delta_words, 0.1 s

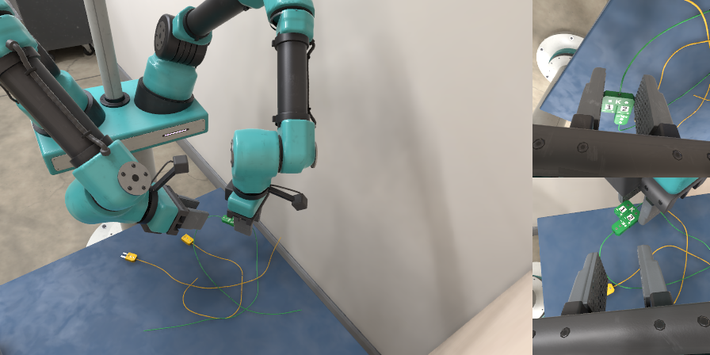R -77 554 450, 74 58 35, 54 -19 -82, 33. L 30 593 473, 2 100 -1, -39 0 -92, 32. Camera 1486, 8 69 72, 99 -12 0

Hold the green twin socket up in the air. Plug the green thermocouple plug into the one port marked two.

R left 14 down 4 near 2 tipnear 6 ccw 13 tipright 1 open 9 L left 2 down 8 near 3 cw 22 tipright 1 close 10
